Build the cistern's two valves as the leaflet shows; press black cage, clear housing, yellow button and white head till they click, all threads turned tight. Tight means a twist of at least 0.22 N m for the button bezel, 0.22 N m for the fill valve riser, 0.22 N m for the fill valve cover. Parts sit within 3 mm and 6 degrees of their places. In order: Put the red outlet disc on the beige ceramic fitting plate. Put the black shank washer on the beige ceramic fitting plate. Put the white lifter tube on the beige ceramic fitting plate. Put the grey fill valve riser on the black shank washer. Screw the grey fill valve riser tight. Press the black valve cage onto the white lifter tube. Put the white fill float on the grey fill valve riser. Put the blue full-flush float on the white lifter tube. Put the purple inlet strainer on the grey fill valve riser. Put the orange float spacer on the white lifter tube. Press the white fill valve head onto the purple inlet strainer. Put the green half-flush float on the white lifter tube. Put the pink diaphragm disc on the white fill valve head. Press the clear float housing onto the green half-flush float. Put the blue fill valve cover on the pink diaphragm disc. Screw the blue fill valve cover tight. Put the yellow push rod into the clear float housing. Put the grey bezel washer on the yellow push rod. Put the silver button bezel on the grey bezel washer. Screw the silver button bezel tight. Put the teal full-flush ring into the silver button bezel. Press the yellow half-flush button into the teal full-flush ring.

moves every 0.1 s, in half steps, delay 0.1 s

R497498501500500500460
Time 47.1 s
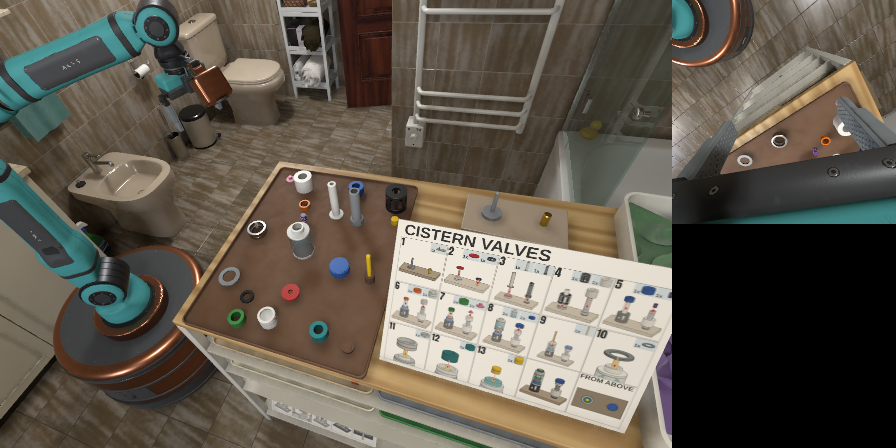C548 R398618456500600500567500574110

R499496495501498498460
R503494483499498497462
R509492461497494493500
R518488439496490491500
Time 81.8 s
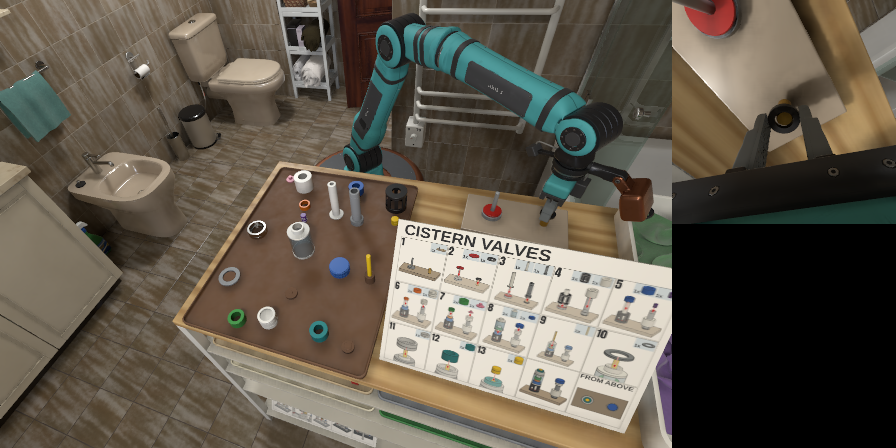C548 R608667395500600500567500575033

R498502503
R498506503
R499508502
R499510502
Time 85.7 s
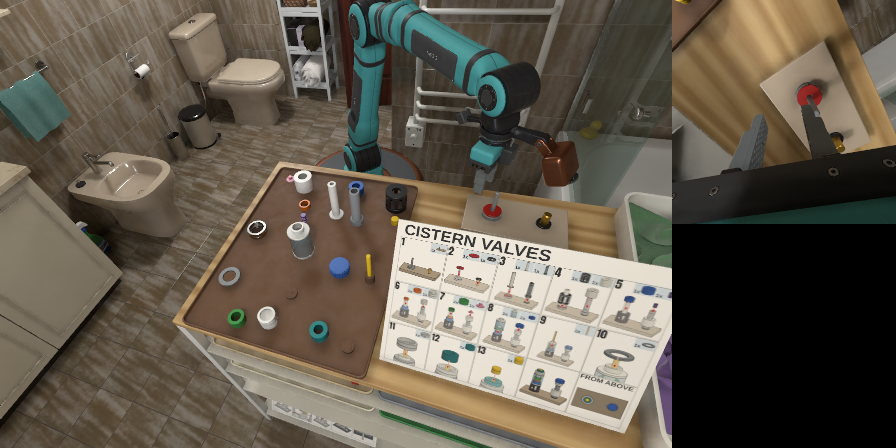C548 R563646404500600500567500575039

R369480529
R369484529
R368486530
R368488530
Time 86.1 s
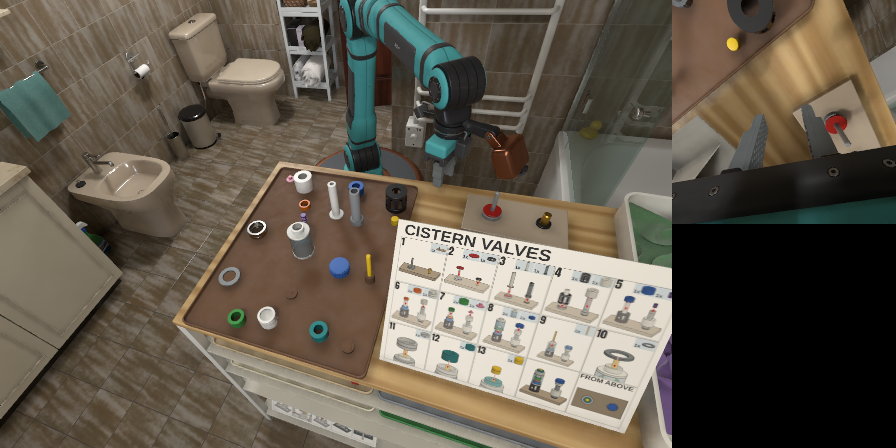C548 R541643408500600500567500575039

R368490530
R369494529
R370498530
R369500531
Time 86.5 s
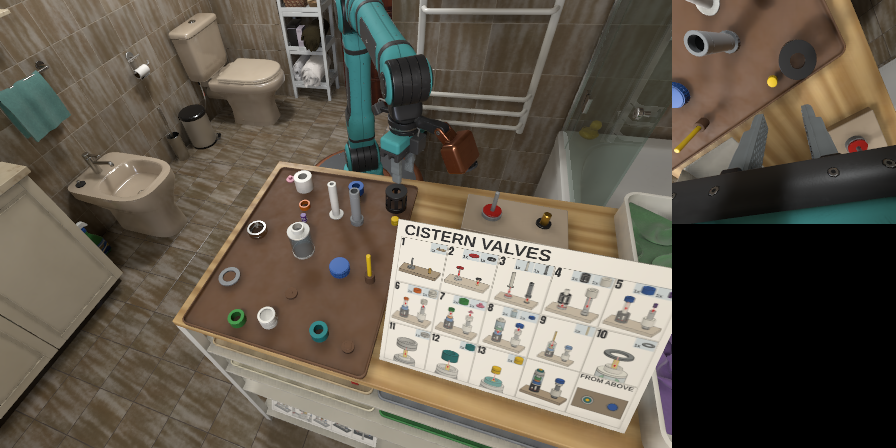C548 R519642413500600500567500575039

R369502531
R370504530
R377506527
R393510522
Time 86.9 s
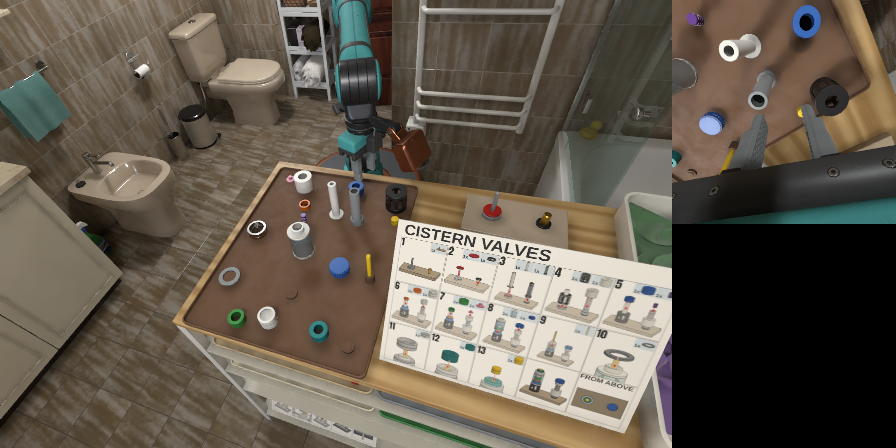C548 R499642417500600500567500575039

R412510519
R437506516
R459504510
R480502507
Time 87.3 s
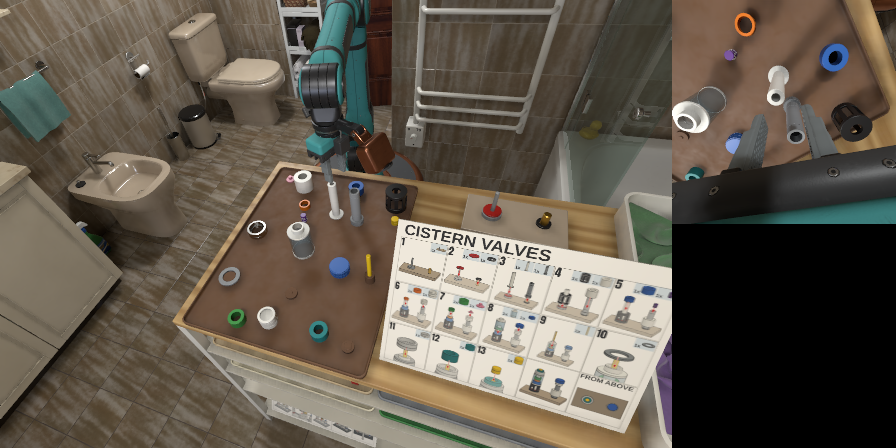C548 R482645420500600500567500575039

hold
R498498503
hold
hold
hold
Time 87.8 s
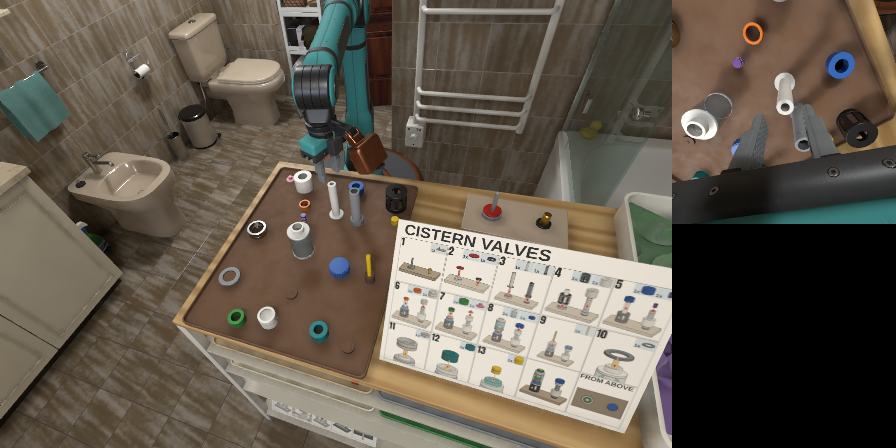C548 R480645421500600500567500575039

R502498501
R503498502
hold
hold
R502498504
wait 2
R502508501
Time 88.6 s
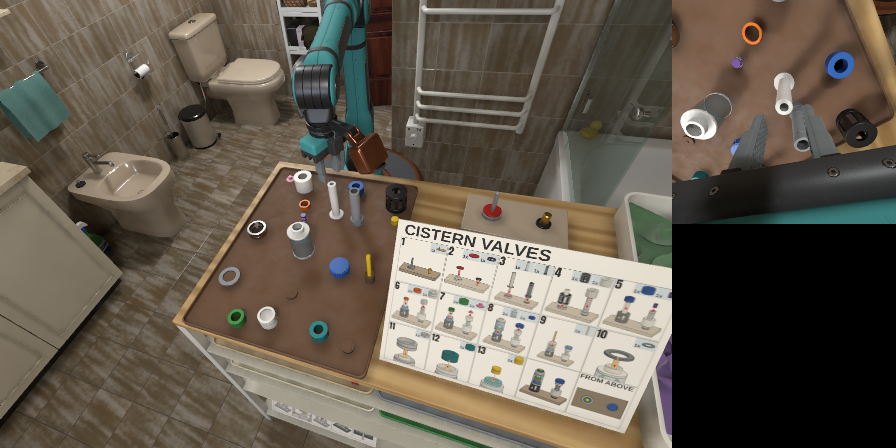C548 R481645421500600500567500575039

R502522501
R502542501
R501556503
R501558503
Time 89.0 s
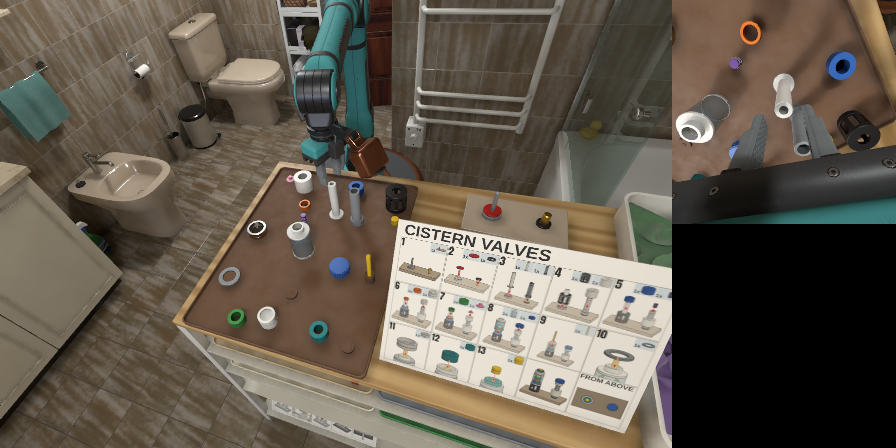C548 R481650421500600500567500575039

R501552503
R501536503
R501522503
R501510503
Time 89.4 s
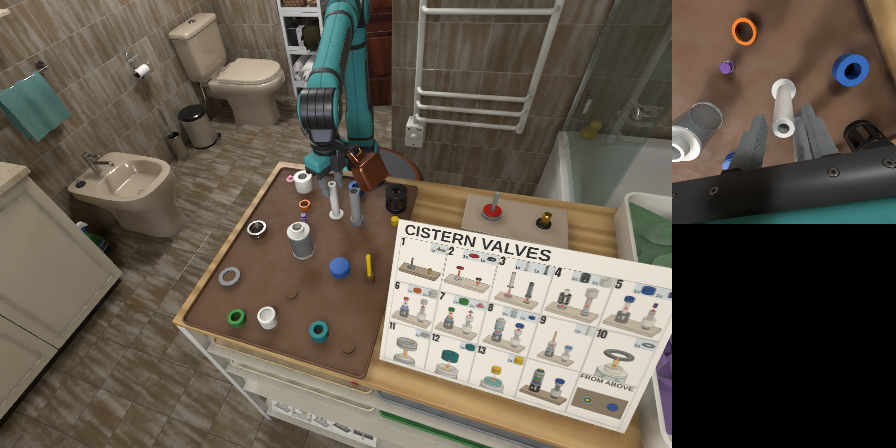C548 R481658421500600500567500575039

hold
hold
R502498501498500499472
hold
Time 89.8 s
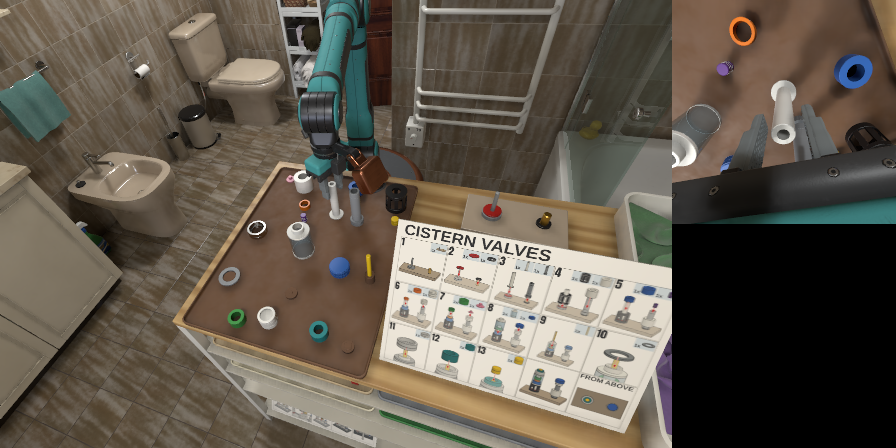C548 R481659421500600500567500575037

R501498503
hold
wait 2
R502488501
R502474501
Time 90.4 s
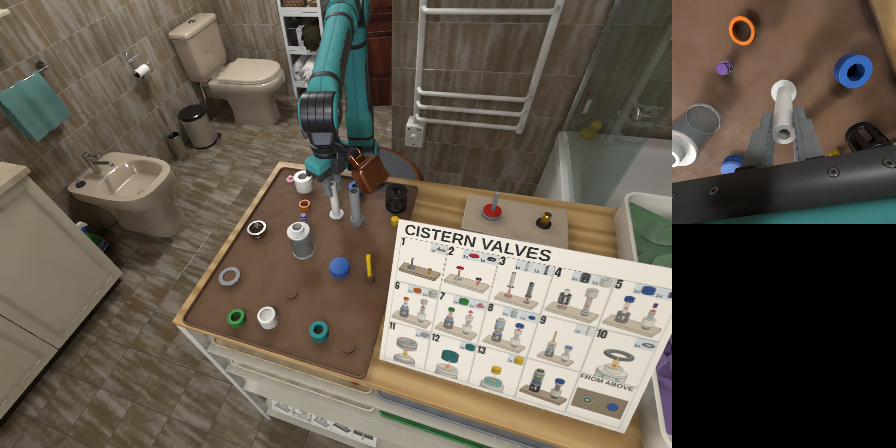C548 R481659421500600500567500575021

R503456502
R507442504
R530434509
R555434514
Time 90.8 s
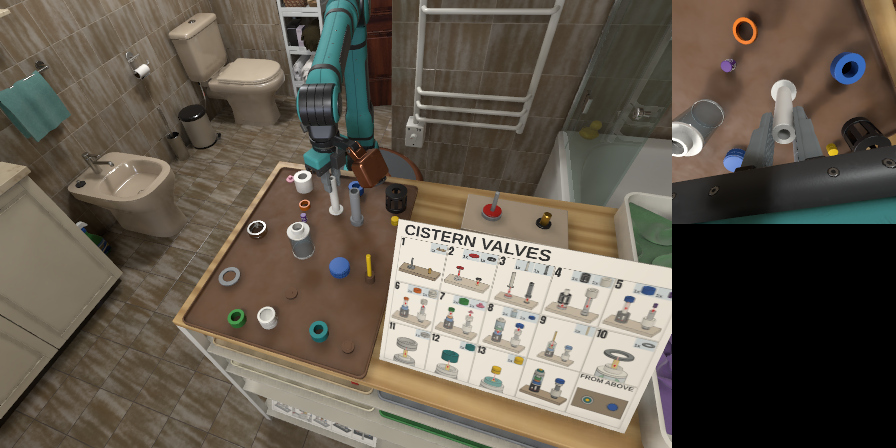C548 R481654421500600500567500575021

R588440520
R609446524
R624454523
R628460520
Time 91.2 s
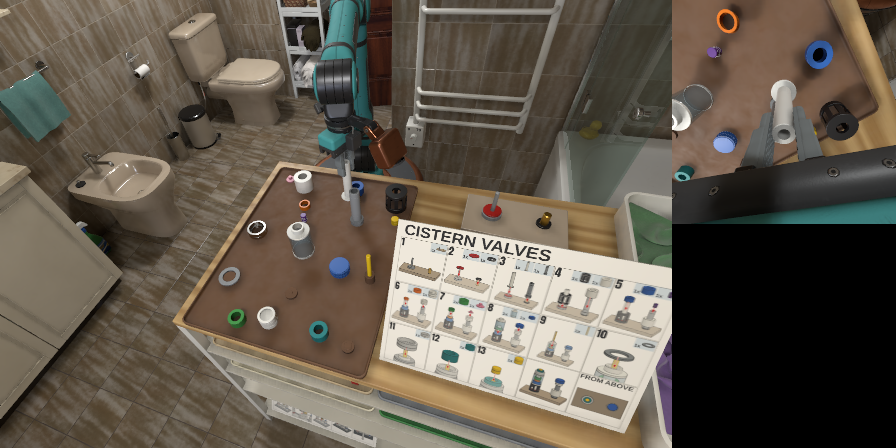C548 R496643424500600500567500575021

R631468515
R629472510
R631476504
R629478495501500498500
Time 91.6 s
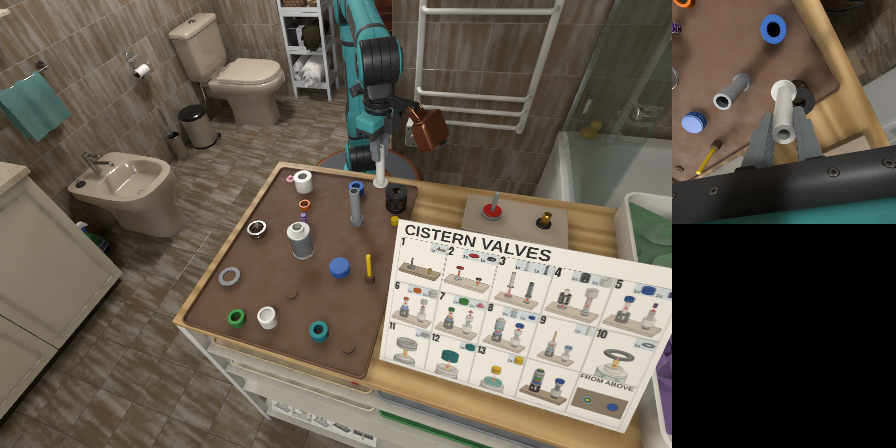C548 R518637427499600500567501575021

R629482486
R627484478
R627484471
R625486463
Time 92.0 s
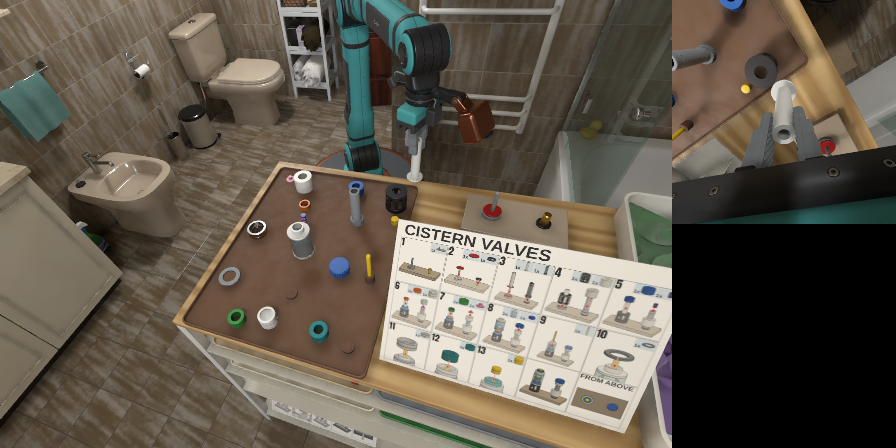C548 R539634424499600500567500575021

R623488457
R621490449
R619492445
R614494442
